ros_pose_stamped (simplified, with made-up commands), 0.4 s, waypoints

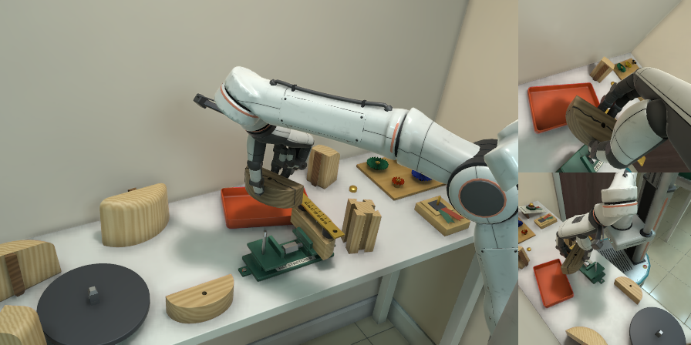R 498 382 981, -1 -1 -100, 73 -69 0, 50, tips 21 30 176, 34 101 178, 8 101 178, -14 60 80, -31 59 72. Base. Camera -464 561 1681, 81 -13 -57, -11 -99 6
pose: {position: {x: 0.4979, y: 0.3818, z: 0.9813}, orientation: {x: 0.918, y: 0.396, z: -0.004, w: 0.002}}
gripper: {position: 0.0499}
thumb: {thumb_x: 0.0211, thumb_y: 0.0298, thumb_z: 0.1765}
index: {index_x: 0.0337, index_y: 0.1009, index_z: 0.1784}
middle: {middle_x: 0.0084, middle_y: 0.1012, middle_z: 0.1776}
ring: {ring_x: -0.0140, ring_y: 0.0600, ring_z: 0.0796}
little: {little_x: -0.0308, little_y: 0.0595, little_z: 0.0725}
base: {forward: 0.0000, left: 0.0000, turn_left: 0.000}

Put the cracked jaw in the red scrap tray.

pose: {position: {x: 0.5803, y: 0.3681, z: 0.9642}, orientation: {x: 0.805, y: 0.594, z: 0.004, w: 0.000}}
gripper: {position: 0.0350}
thumb: {thumb_x: 0.0231, thumb_y: 0.0547, thumb_z: 0.1713}
index: {index_x: 0.0320, index_y: 0.0860, index_z: 0.1752}
middle: {middle_x: 0.0080, middle_y: 0.0894, middle_z: 0.1738}
ring: {ring_x: -0.0145, ring_y: 0.0597, ring_z: 0.0798}
little: {little_x: -0.0303, little_y: 0.0594, little_z: 0.0724}
base: {forward: -0.0002, left: 0.0000, turn_left: 0.000}
